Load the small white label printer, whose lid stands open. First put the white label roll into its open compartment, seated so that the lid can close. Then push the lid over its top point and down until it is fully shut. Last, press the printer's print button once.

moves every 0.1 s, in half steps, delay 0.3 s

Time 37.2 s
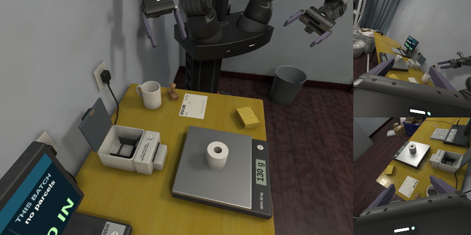C547 R492594431533573441412502453110e517511532 L608588434425507434435469570110e653515528

hold
R499500492498496504500
R500500480495492508500
R499502464491486515500
R499502446486476523500
R500504428481468534500
R502504411478462542500
R506508403476458546500
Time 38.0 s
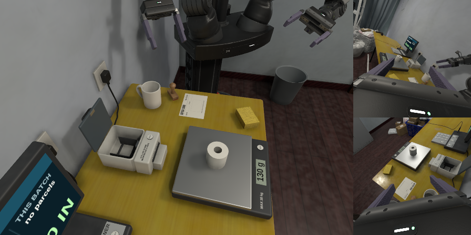C547 R492594423532573440419489443110e511510530 L608589434425507434435469570110e653515528

R514514404476456548500
R522520410474456548500
R531524417474456550500
R540530424476458550500
R546536428478458550500
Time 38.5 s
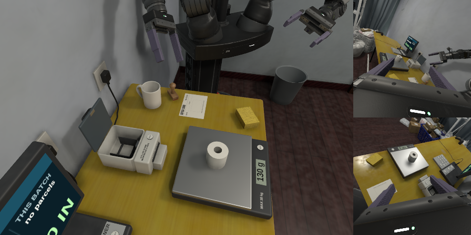C547 R495598398526572436460447425110e493508514 L608589434425507434435469570110e653515528

R547538436478456552500
R545538444479456554500
R546536452481458554500
R546536458481460554500
R543536460483460556500
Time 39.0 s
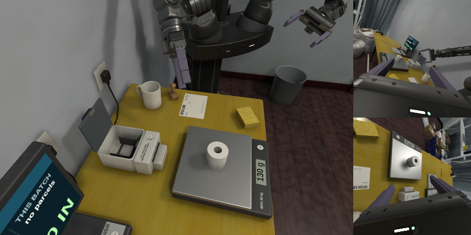C547 R507607378520569431522428434110e484509493 L608589434425507434435469570110e653515528

R541534460483458556500
R540532454485458556500 L500498502
R540530448487460555500
R535528443487462555500
R531526439487462555500
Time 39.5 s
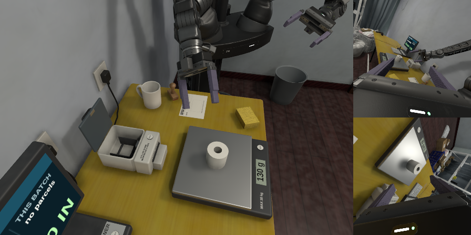C547 R519617366513566426577447465110e499508470 L608589434425507434435469570110e653515528

R527522441488466551500
R524518450492470543500
R517510462493478533500
R508506475496486520500
R505502488497492510500
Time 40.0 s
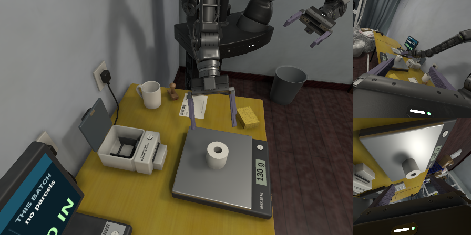C547 R528624350507563423599489500110e525513453 L608589434425507434435469570110e653515528

R500502498498498504500
hold
hold
hold
hold
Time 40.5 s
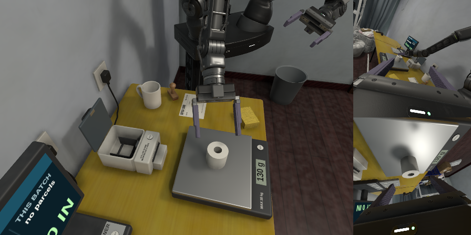C547 R529626346506562422600500507110e530516450 L608588434425507434435469570110e653515528

hold
R496496502
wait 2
R500502500500500500476
R500514496
R501528488
R502544480
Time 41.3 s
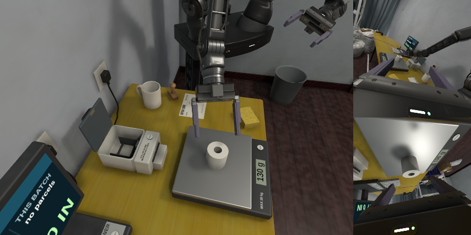C547 R529625346506562422600500507110e530516450 L608588434425507434435469570110e653515528

R502556476
R502556476
R500550478
R501538484
R501526490
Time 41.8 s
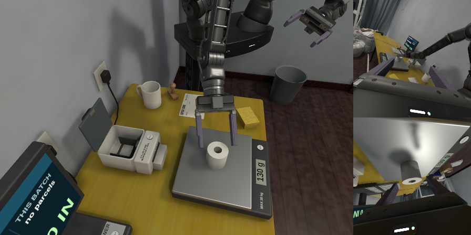C547 R529637341506562422600500507086e534526440 L608589434425507434435469570110e653515528

R502510496
hold
R498498502
R498500502500500500460
R498498502500500500460
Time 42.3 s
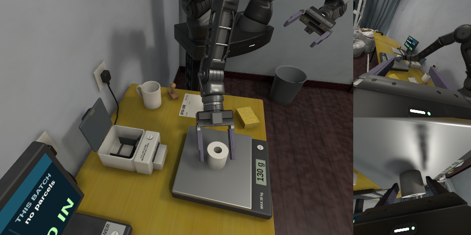C547 R529645337506562422600500507086e536531435 L608588434425507434435469570110e653515528

R500498502500500500460
R500498502500500500460
R500498502500500500460
R500498502500500500460
R498498500500500500490
R498498500500500500490
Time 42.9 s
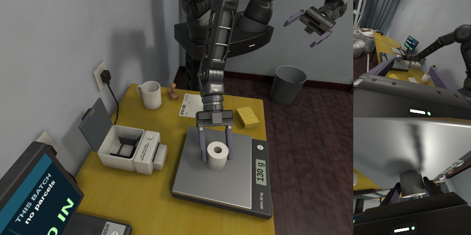C547 R529645338506562422600500507063e536531435 L608588434425507434435469570110e653515528

R500498502500500500490
R500498502
hold
hold
hold
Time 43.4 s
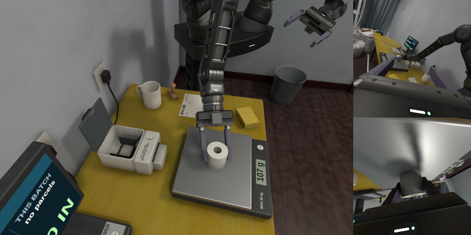C547 R530645338506562422600500507063e536531435 L608588434425507434435469570110e653515528

hold
R500480502
R498458502500498502500
R486438505499492510500
R473428508500482522500
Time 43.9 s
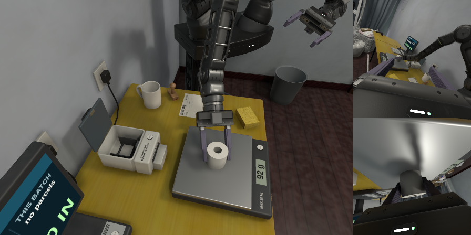C547 R529644338505562422600500507063e535530436 L608589434425507434435469570110e653515528

R453440510504470542500
R433460514505458558500
R423474517504452564500
R421478517504448566500
R421482517506448566500
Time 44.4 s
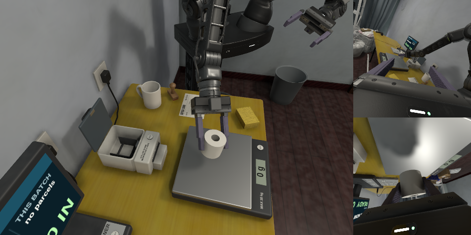C547 R522629339504564424594523525063e528519445 L608588434425507434436469570110e653515528

R421486517506448566500
R421490517508446566500e484496503
R421494519508444564500e486500499
R421496519510444563500e492504495
R421500519509444561500
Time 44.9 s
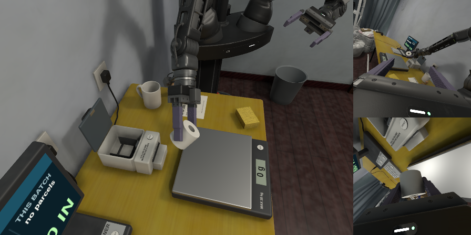C547 R500625344500570428541566563063e520516448 L608588434425507434435469570110e653515528

R423504517511444561500
R421506519511442561500
R421510519511440561500
R421514519511440559500
R423518517513442557500
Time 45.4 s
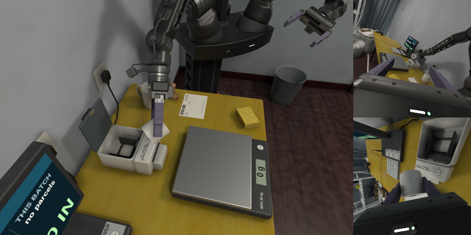C547 R479625348494575434462560571063e519519445 L608588434425507434435469570110e653515528

R429518516513446553500
R439516515512454545500
R451512512509462537500
R467508509506472526500
R480504506503482516500
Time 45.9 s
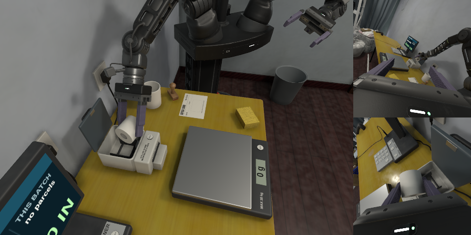C547 R458630353489578438409517538063e516526437 L608589434425507434435469570110e653515528

R490500505503492508500
hold
hold
hold
hold
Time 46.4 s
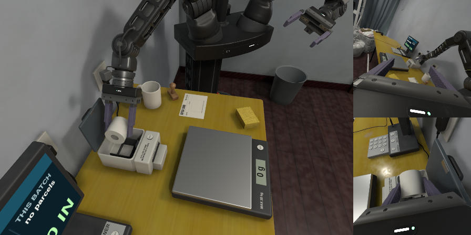C547 R451633354487579440402499520063e515528435 L608588434425507434435469570110e653515528

hold
hold
R502498504
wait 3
R500512500
R500530498e500524482
R500548498e500534474
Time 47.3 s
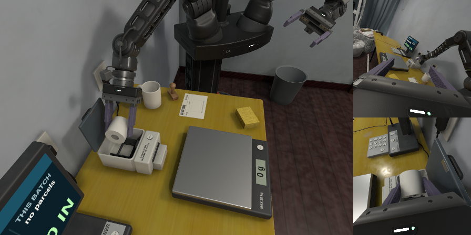C547 R451633354487579440402499521063e515528435 L608588434425507434435469570110e653515528

R498556500
R498552502
R498544504
R500536504
R500534502
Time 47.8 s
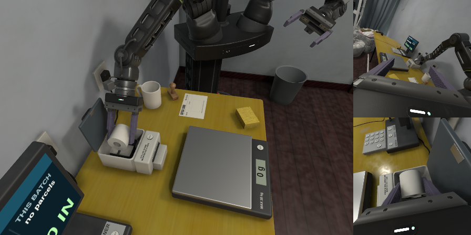C547 R451644354487579440402499521063e514536429 L608588434425507434435469570110e653515528

R502528502
R502522502
R502510502
hold
hold
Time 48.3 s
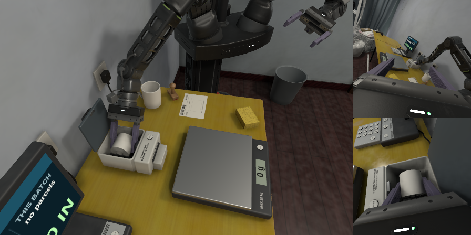C547 R451654354487579440402499520063e513543425 L608589434425507434435469570110e653515528

hold
R500498502500498500510
R500498502500498500507
hold
hold
hold
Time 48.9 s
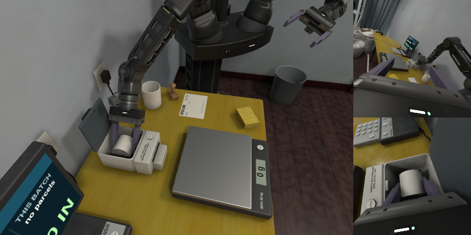C547 R451656354487579440402499520063e513543425 L608588434425507434435469570110e653515528

hold
R501490508
R504478518
R506464528
R509452535
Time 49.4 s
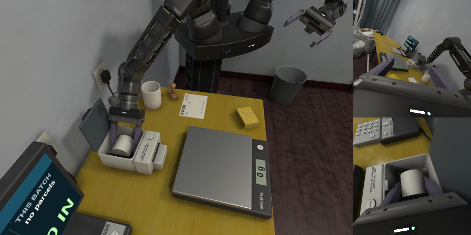C547 R451655354487579440402499520070e513543425 L608589434425507434435469570110e653515528

R508440543498502502460
R509428553498504502460
R507420562496508502460e510424567
R504418564494510503460e511424577
R491422561492514503460e507434580
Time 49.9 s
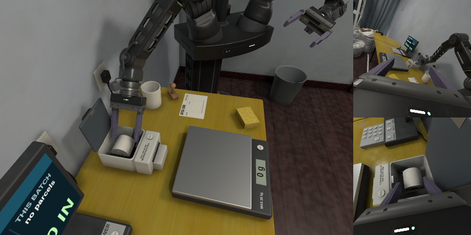C547 R453643363486578439402498521068e515528436 L608589434425507434436469570110e653515528

R473428557488522503460e512450569
R456438546484526505463
R441450533483528508500
R432462522483528508500
R431470514483526508500
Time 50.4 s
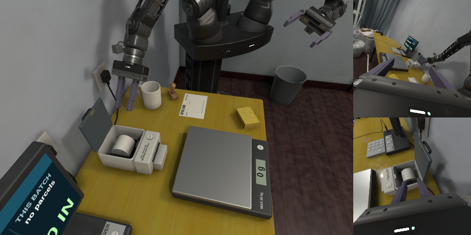C547 R450622379475572436406498535023e519512454 L608588434425507434436469570110e653515528

R441476511485522507500
R459484510488518505500
R476490506492510503500
hold
hold
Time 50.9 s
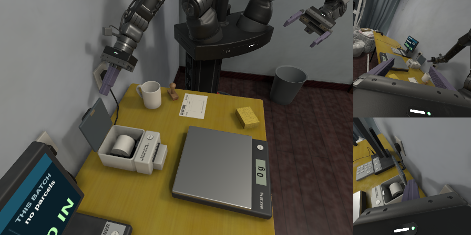C547 R434614383455561434417499556000e523516448 L608588434425507434435469570110e653515528

R500498502
hold
R497498492
R494498474
R496498456
